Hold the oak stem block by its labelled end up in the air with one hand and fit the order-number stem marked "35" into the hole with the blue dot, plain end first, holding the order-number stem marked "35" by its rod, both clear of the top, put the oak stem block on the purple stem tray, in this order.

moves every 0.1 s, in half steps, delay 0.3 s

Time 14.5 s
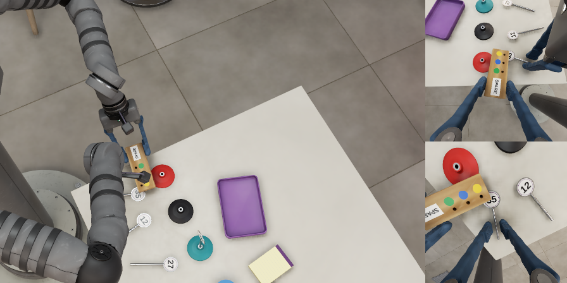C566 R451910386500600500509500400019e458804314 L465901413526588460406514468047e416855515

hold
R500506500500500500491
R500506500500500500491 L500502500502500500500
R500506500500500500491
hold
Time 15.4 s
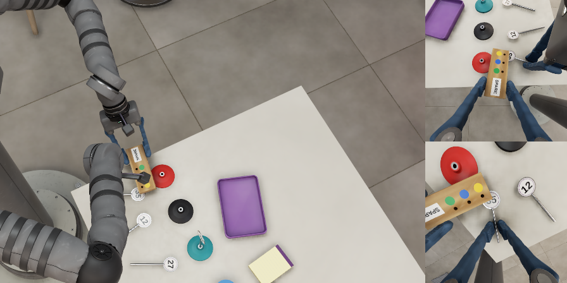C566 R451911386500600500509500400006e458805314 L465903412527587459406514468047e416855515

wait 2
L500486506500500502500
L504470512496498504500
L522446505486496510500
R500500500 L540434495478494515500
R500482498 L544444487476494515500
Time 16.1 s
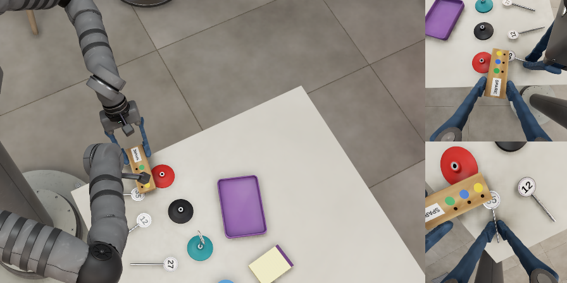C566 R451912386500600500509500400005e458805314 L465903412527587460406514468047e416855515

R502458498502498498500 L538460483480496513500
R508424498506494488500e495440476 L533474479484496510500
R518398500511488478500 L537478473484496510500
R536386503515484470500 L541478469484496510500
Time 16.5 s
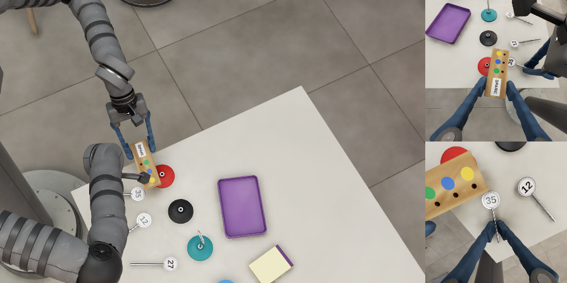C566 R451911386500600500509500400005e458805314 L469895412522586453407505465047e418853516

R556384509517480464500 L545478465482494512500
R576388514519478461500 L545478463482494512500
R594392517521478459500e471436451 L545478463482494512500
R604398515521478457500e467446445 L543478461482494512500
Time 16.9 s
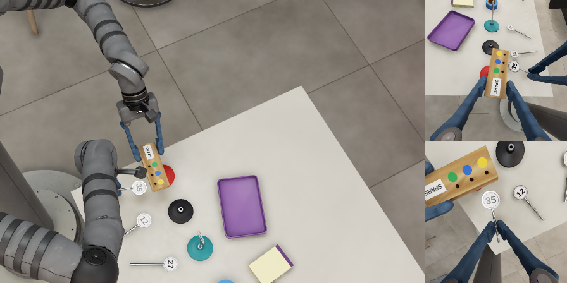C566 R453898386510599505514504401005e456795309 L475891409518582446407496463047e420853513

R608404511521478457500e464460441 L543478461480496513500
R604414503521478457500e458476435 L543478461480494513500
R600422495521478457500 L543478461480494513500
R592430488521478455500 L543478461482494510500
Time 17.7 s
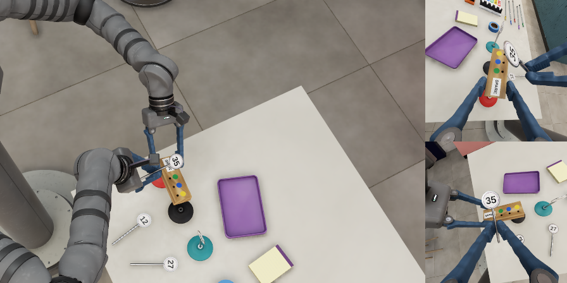C566 R482869388545583532540513409005e446782291 L488884397510573432411476460047e427855502

R524482485517482470500e424640424
R514490486513486476500e416668436
R511492480511490476500e409670448
R507496480511490476500e403664465
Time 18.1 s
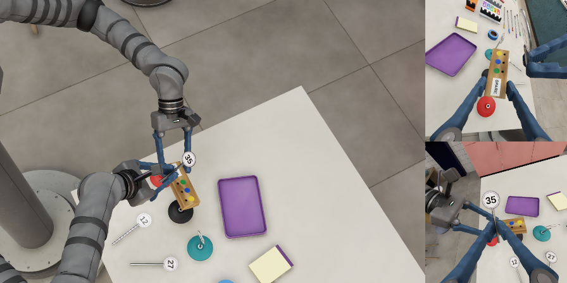C566 R491862386557568546553512416005e437789279 L493881392508569428413469461047e430856497

R503498480511490476500e399650475
R497500480511490476500e404626483
R498502484513490474500e410600488
R504506488515486468500e418580490
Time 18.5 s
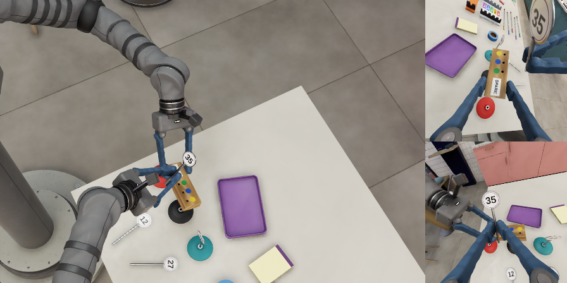C566 R493860385561558554560511421005e425814270 L493881392508568427414468461047e430856497

R514512492517484466500e430566496
R532518497517484466500e452558507
R542524501513488472500e474552517
R546526505510492482500e495546524
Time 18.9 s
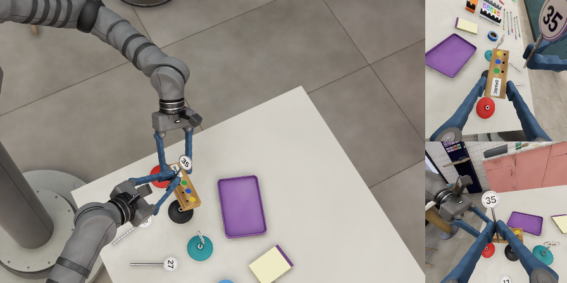C566 R493860382564545562567506426005e411831268 L493881392508568427414468461047e430856497

R540524505e505536524
hold
hold
R504502502
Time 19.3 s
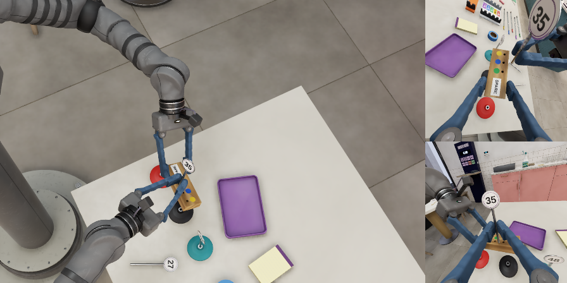C566 R498863382565529570573501432005e406839269 L493881392508568427414468460047e430856497

hold
hold
hold
R500500500
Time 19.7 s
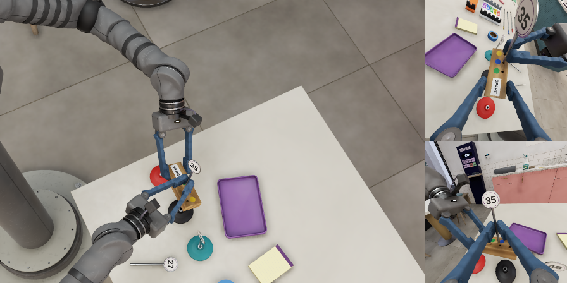C566 R502865382565528571574500432005e406842271 L493881392508568427414468461047e430856497

R500502498502500500500
R500504496e490510502
R500504494504500500500
R500504494
R500504496
R498506498e488516504
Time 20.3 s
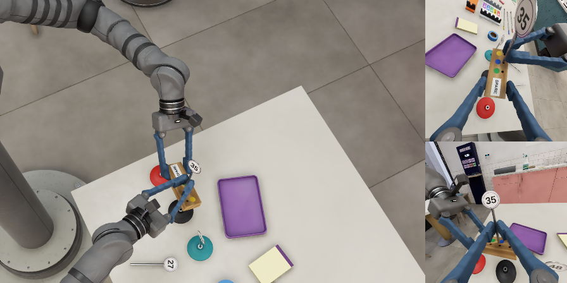C566 R502865382565527571574501432005e406842272 L493881392508568427414468461047e430856497

R498508498
R498508498
R498508498
R498508498e488516506
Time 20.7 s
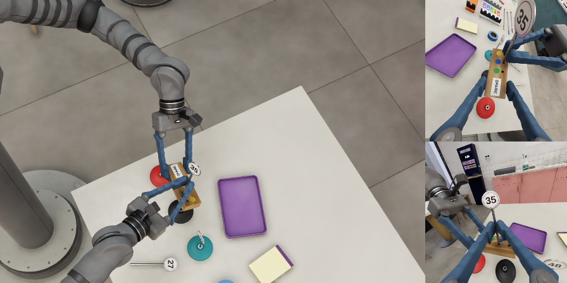C566 R502866381565526571574501432005e405844272 L493881392508568427414468461047e430856497

R498510498
R496512496 L500498500498500498500
R496514496
R500498500 L500500500500500500500
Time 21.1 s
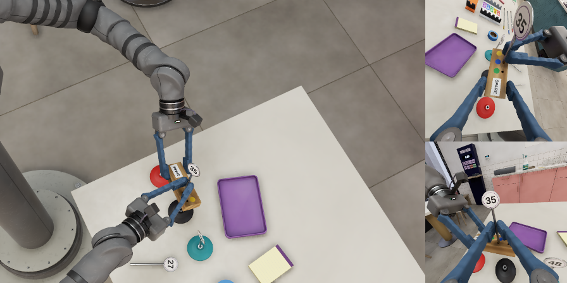C566 R501867381565526571574501432005e403846272 L493881392508568428414468460047e430856497

hold
hold
hold
hold
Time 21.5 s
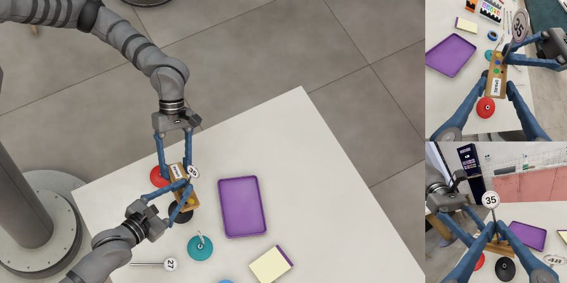C566 R501869381565526571574501432005e402847273 L493881392508568427414469461047e430856497

hold
R500500498504502502500
R502500496510504504500
R502502496514506506500
R502502494514506506500
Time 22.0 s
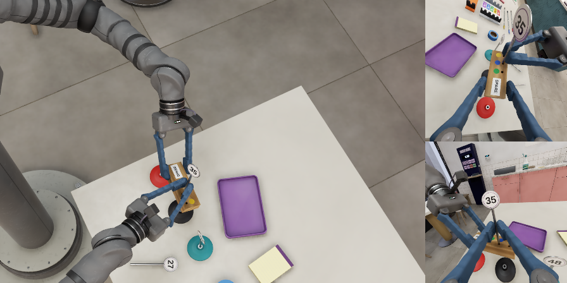C566 R501868381565526571574502432005e402847273 L493881392508569428414469460047e430856497

R502502496510504506500
hold
hold
hold
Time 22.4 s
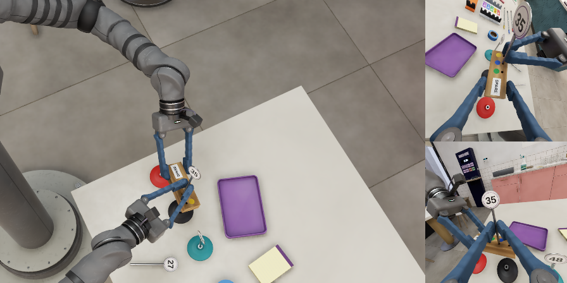C566 R501868380566524571572507431005e401849274 L493881392508569428414469461047e430856497

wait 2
R498498500502500498500
R496500500
R496504500e490512504
R496506500500500498500e490512506
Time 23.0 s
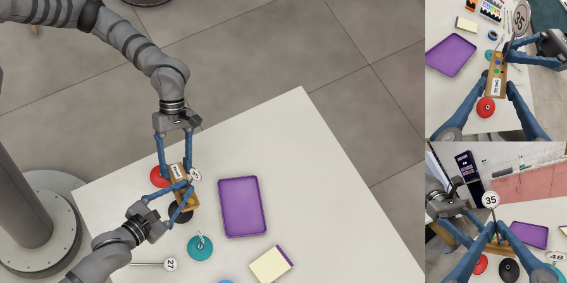C566 R502868380566523571571510430005e400849274 L493881392508569428414469460047e430856497

R498508500
R498510498
R498510498
R498512498
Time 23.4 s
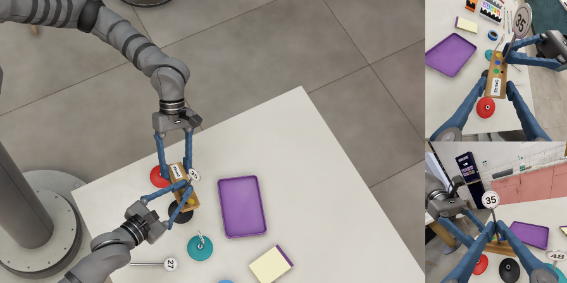C566 R501869380566522571571510431005e399850274 L493881392508569428414469460047e430856497

R496512498
R496512498
R496510498
R496510498
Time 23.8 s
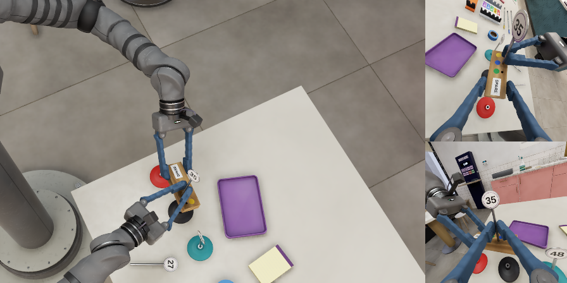C566 R501870380567522571571509430005e398851275 L493881392508569428414469460047e430856497

R496510498
R498510498
hold
hold
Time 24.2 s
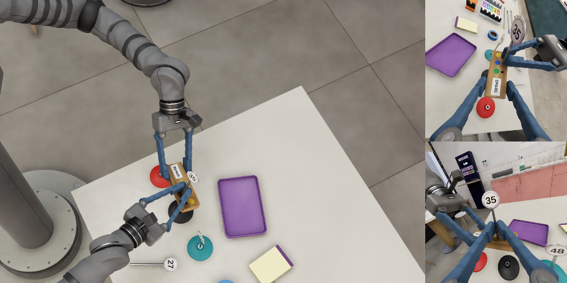C566 R500872380567522571571509430005e397852275 L493881392508569428414469461047e430856497

hold
R498502500500500500518
hold
hold
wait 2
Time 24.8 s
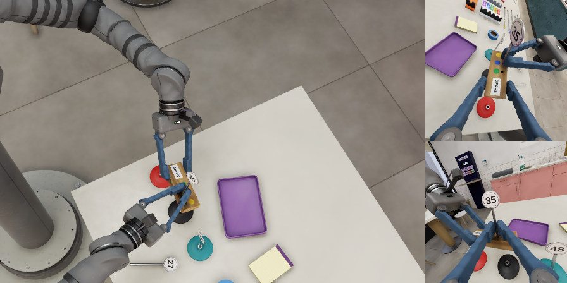C566 R500873379567522571571509431005e397852275 L493882392508569428414469460047e430855497

hold
R500498498
R490496488
R477492475
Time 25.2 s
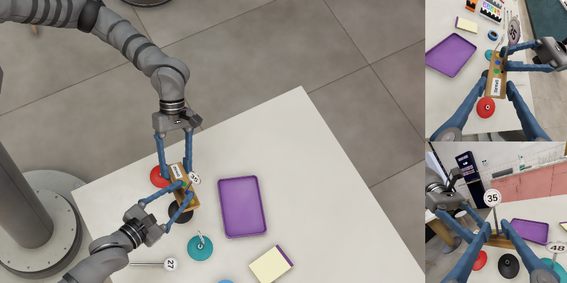C566 R500873379567522571571510430024e397852275 L493881392508569428414469460047e430856497

R459484455
R444478439 L502500500
R434474430 L516500500500500498500
R432470428 L536500497502502494500
R440470438 L566506494506504488500
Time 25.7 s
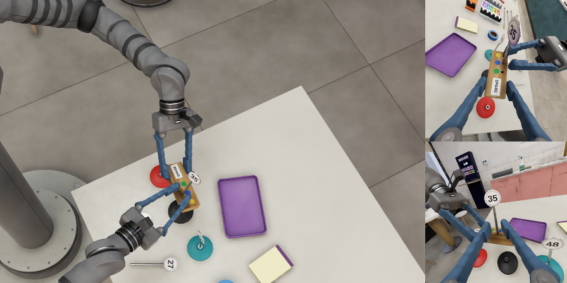C566 R497872376567522571571509430024e394850272 L493881392508569428414469460047e430856497

R453474451 L592512494510506482500
R469482471 L614520493511506478500
L624526491513508476500
L626538491513508474500
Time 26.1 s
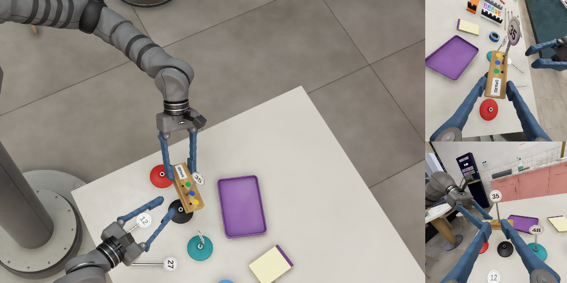C566 R487868365567522571571509430024e384839262 L497882392509569428413471461047e433854495

L624548493515508474500
L614560493515506474500e536476417
L602568493513506476500
L578566496510504482500
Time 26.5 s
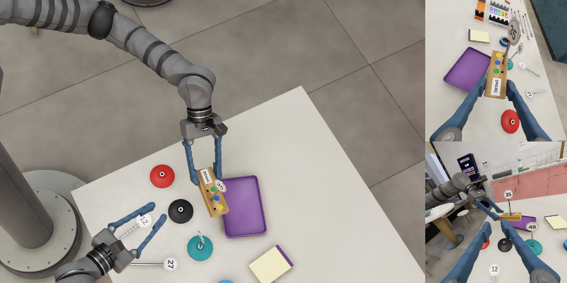C566 R483865362567522571571509430024e380834259 L513885390513572432409482463047e441848486

L554558497
L530540499
hold
hold
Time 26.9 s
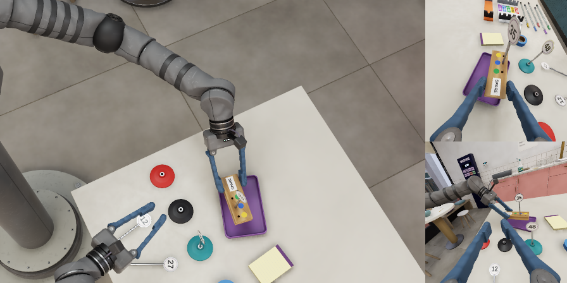C566 R483865362567522571571509430024e380834259 L532895389520575436406497467047e447844473

hold
hold
L500500500
L500502500
